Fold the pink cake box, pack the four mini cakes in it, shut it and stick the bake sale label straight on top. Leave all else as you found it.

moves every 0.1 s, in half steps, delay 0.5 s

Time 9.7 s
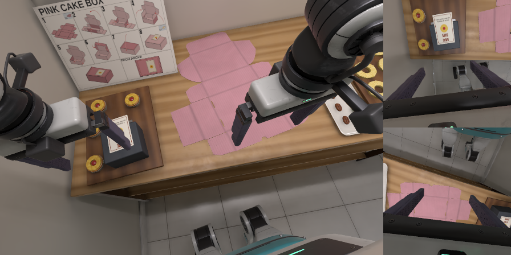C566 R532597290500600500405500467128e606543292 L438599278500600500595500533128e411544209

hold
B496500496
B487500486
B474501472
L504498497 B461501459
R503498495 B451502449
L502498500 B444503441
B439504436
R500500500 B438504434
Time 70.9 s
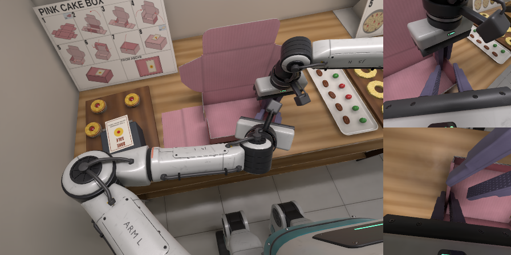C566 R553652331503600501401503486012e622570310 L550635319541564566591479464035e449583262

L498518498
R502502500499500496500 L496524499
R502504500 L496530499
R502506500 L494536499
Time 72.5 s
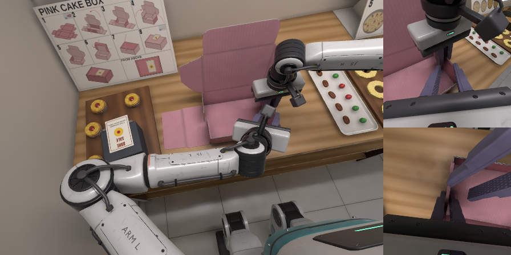C566 R554653331510600501401510486013e618570309 L550636319543560567590477463036e448586259

hold
hold
hold
hold
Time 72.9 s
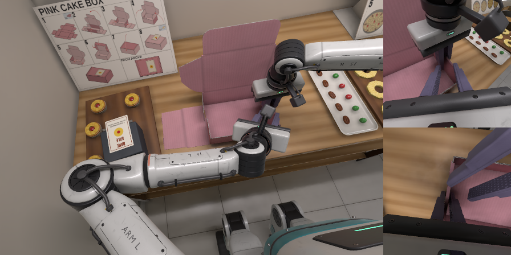C566 R554653331510600501401510486013e618570309 L550636319543561567590477463036e448586259

R502502502500500500497 L498524498
R502500502500500500497 L500516498
R504500501500500498497 L500512498e512486516
R506500501500500498505 L500510498
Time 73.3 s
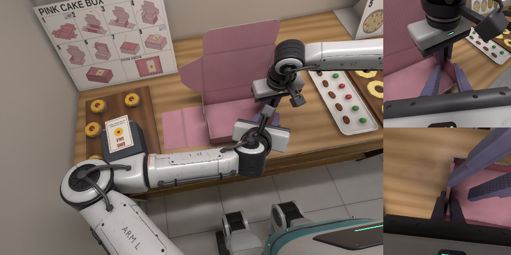C566 R554653331510600501401510486013e618570309 L550636319543561567590477463036e448586259

R506500501
R508500503
L498516498
R507502503 L496522499
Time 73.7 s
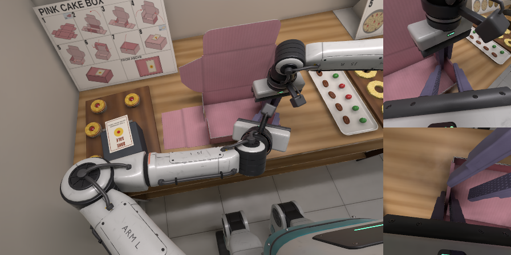C566 R554653331509600501401509486012e618570309 L550636319542562566590477464035e448585260

R507504503 L496528499
R507506503 L494532499
L494534499
hold
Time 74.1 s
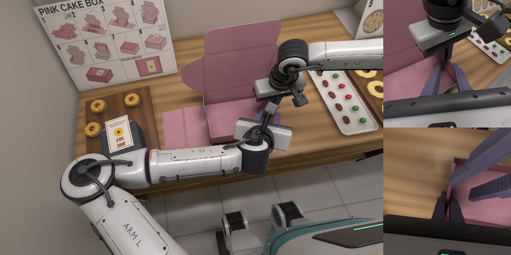C566 R555653331508600501401508486010e620570309 L550636319542563566591478464035e449583261

L494534499
hold
hold
R502506502500500498504 L498518498493498509464
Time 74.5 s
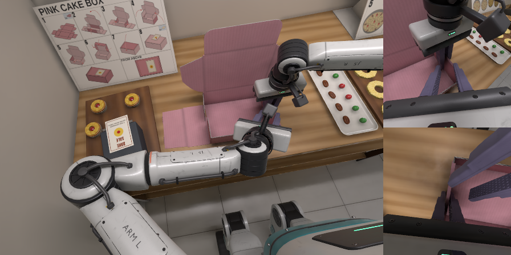C566 R555653331508600501401508486010e620570309 L550636319542561567590477464036e448585261

R500504500500500500500 L500502498
R498502500500500502500 L497478494
R496502499501500504500 L489456492497500507500
R496502499 L452456489489496506500e472442472
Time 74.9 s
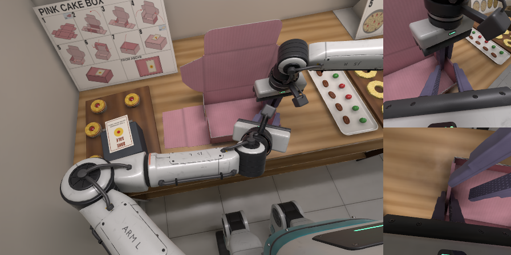C566 R555653331508600501401508486010e620570309 L550636319543561567590476463036e448585260

Re492498499 L411476488479490509500e456438446
R506502497499498496500 L391490489473484512500
R515502494499496496500 L389494489469484512500
R521502493499496496500 L392496491467484513500
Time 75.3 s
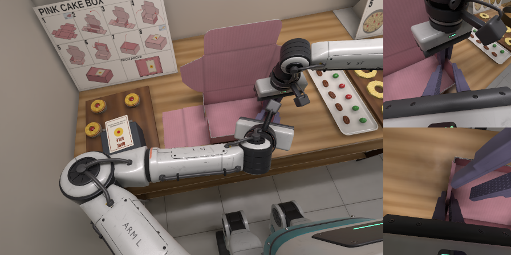C566 R554653331503600501401503486007e623571310 L549631318540565565591479465008e448580261

R521502495499496496500 L390500493467482513500
R521502495499496496500 L390502493467482513500e485480466
R520502495499496496500 L390500491467484513500e490482473
R512502496 L390500491467484513500e493488481
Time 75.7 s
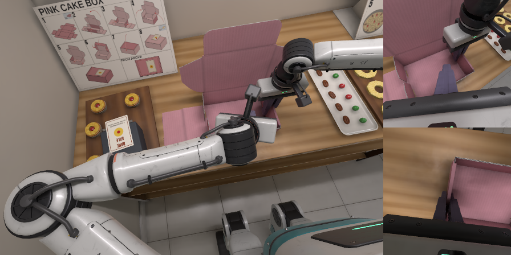C566 R555653331503600501401503486007e623571310 L531628316530576557595480476000e441571252

R506504497 L388500492467482513500e496492488
R502510500 L388502494468482515500e500492498
R502514500 L392510495468484515500e503496508
L401534500470484514500e509504523
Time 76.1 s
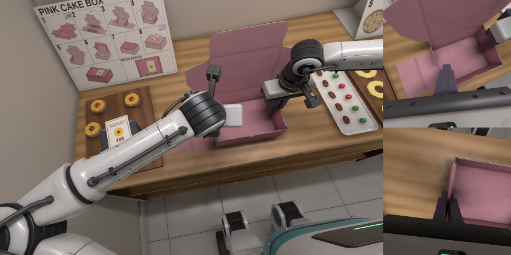C566 R559653329503600501402503483007e628570310 L504627313516591537599486494000e436566240

L410560505470484514500e513510533
L422576507479488511500e507520521
L436578507491494505500e501522508
L460552506
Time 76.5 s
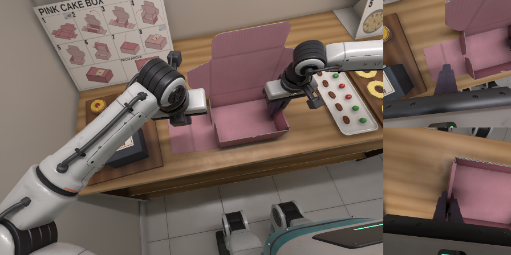C566 R560654329502600501402502483007e629570310 L483627312505598518600493507000e435564238

L486518504500500502500
R502512500
L500502500
hold
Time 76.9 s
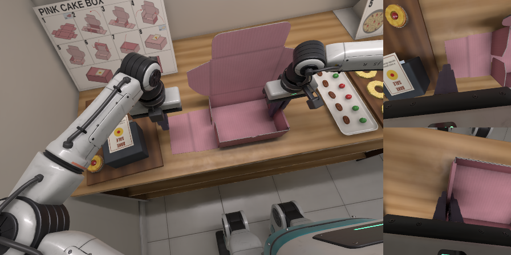C566 R560654329502600501402502483007e629570310 L465640312497600500598502517000e437567243

hold
L498502502
hold
hold
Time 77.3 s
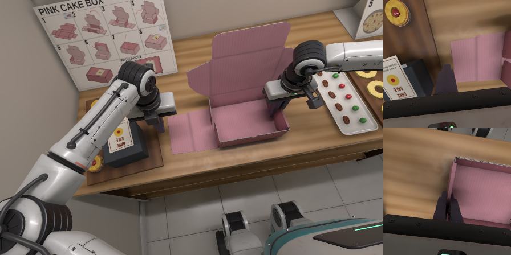C566 R560654329502600501402502483007e629570310 L462644312497600499598503517000e437568243

L500502502
hold
hold
L503522508
L506544511
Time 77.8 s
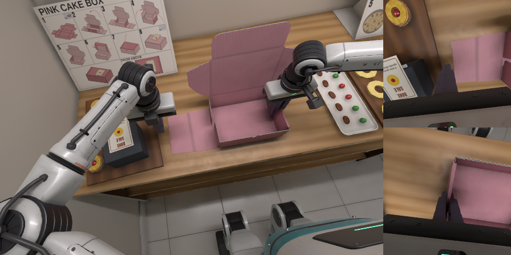C566 R560654329502600501402502483007e629570310 L462645312497600500598503517000e437569243

L505548509
L505540505500502500500
L502528502
L502518502
L507510503
L510504503
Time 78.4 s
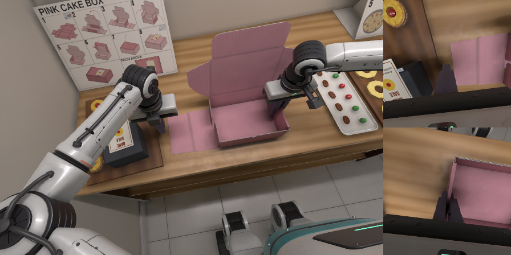C566 R560654329502600500402502483007e629570310 L462649313497600499598503517000e438570245

L510502503
L506500501
L507494503500500498500
L508488503501500492500
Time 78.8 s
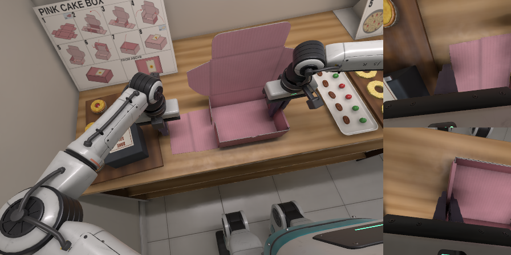C566 R560654329502600500402502483007e629570310 L463656314497600499599504517000e438573247

L510480503503500479500
L515476504506500469500
L519472505507500463500
L525470505507500461500
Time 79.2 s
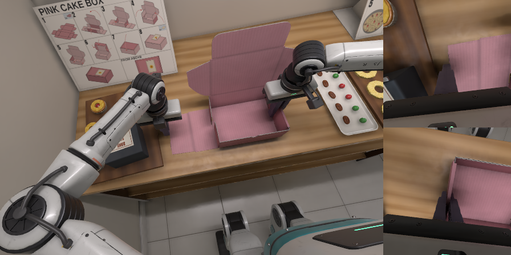C566 R560654329502600500402502483007e629570310 L464656314496600499598504517000e438573247

L533472507507502461500
L542480508507502461500
L552488509507500463500e495508491
L560496510505500467500
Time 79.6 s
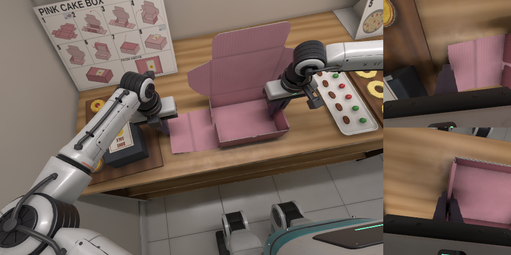C566 R560654329502600501402502483007e629570310 L465652314508600501598492517000e437573243

L560478512503500479500
L566454511
L572440512
L575440514
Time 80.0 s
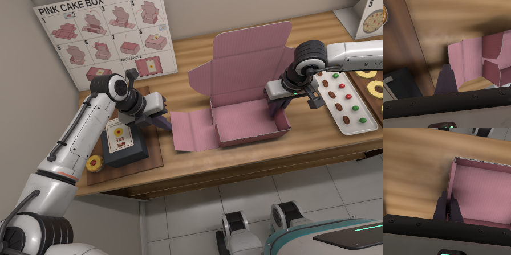C566 R561654329503600501402503483007e630570310 L469646315535593506592464516000e434575237

L579452513e514478530
L579466513e517480534
L550482509
hold
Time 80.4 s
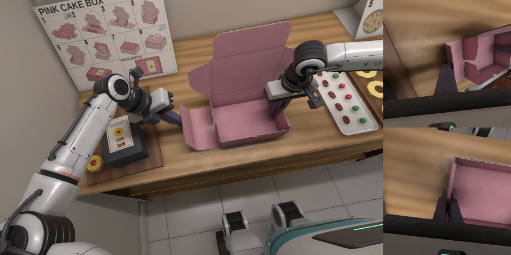C566 R560654329503600501402503483007e629570310 L483640317549587509585450515000e435575239

hold
hold
L500502502500500500540
L500504502500500500540
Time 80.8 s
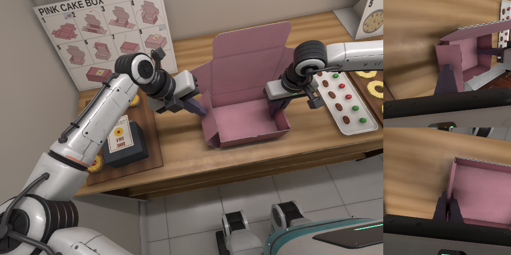C566 R560654329503600501402503483007e629570310 L500630320549587509586450515000e438571245

L500504502500500500540
L498502500500500500540
L498502500500500500540
L500502502500500500533
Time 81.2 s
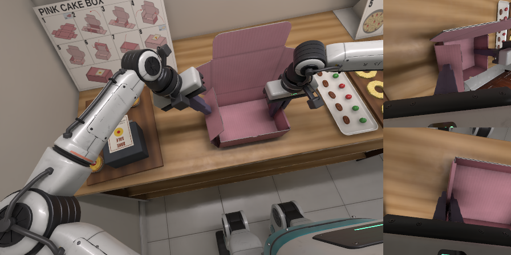C566 R560654329502600501402503483007e629570310 L502629321549587508585450514000e438570246

L500500502
hold
hold
L500504502
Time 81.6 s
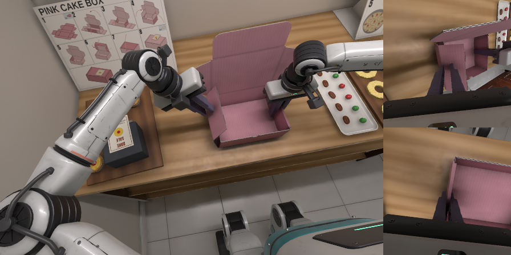C566 R560654329502600501402503483007e629570310 L502629321549587508585450515027e438570246

L500510500500500498500
L506526499501500490500
L516538498502502484500
L535532501
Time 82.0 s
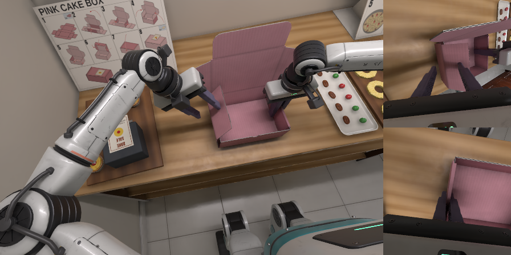C566 R560654329502600501402503483007e629570310 L502629321549587508585450514060e438570246

L548522507500500502500
L535520505497500519500
L512522502495500533500
L502522502495500539500e531464544
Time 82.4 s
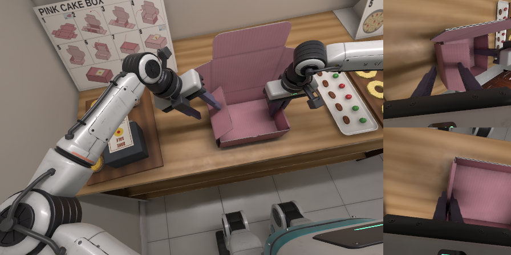C566 R560654329502600501402502483007e629570310 L503631321552585509584447514060e438572246

L500526502495500539500
L496530501493500539500
L494534499493500539500
L492536499493500539500
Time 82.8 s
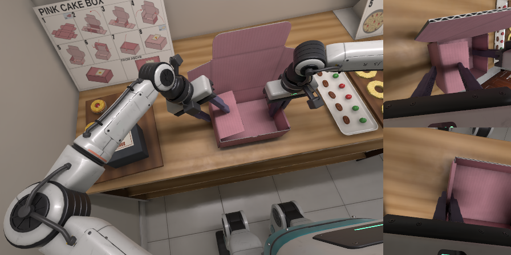C566 R560654329502600501402503483007e629570310 L510637321551586508584448514060e440574250

L490534499495500535500
L484532500497500523500
L480530499
L486518498
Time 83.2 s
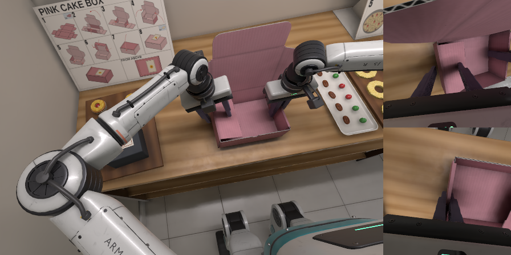C566 R560654329502600501402503483007e629570310 L510642321524597504596475516060e448567260

L494506499
hold
hold
R500500500500500500500
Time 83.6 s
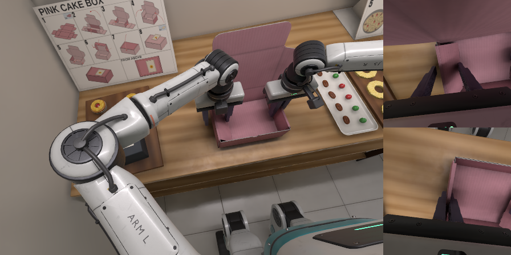C566 R560654329502600501402502483007e629570310 L508649321500600500599500516060e456566269

hold
hold
hold
R500502500500500498529 L500500500500500500460
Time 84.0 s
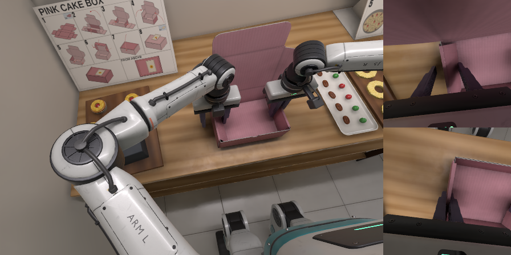C566 R560654329502600501402502483007e629570310 L506651321500600500599500516060e455567268

L500500500500500500460
L500502500500500500460
hold
L500500500500500500460
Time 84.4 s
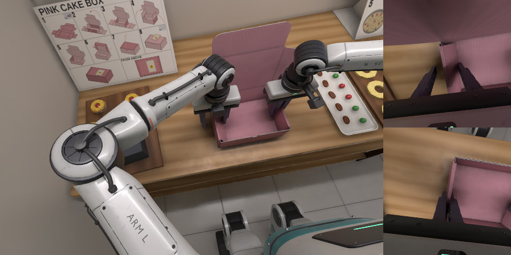C566 R560654329502600500402502483007e630570310 L506651321500600500599500516060e455567268

L500500500
hold
hold
R500484500502500498500 L500502500499500504500
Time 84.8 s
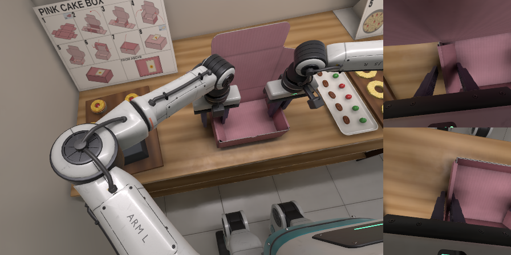C566 R560654329502600500402502483023e630570310 L506652321500600500599500516042e455567268

R500448500501498496500 L498504502499500508500
R498420498502496500500 L496508503497498510500
R498414498509494507500 L494510503498498512500
R496422499516492514500 L492512501498500512500
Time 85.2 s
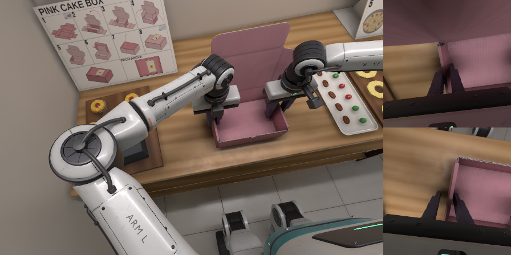C566 R560654329503600500402503483036e629570310 L506651321501600500599499516015e455567268

R485434494521488517500
R468450486523486519500
R451474479523486521500
R440492476523486521500
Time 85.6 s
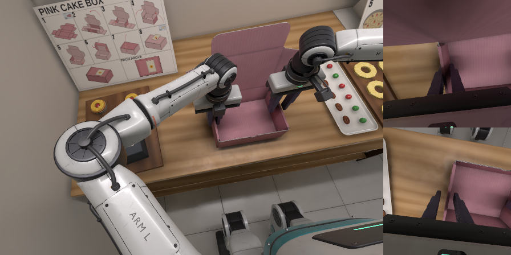C566 R560642329503600503402503481036e629565309 L506652321498600500599503517016e456567269

R436500475525486521500
R435500471525484521500
R435500471523484521500e482500503
R436502473523484523500
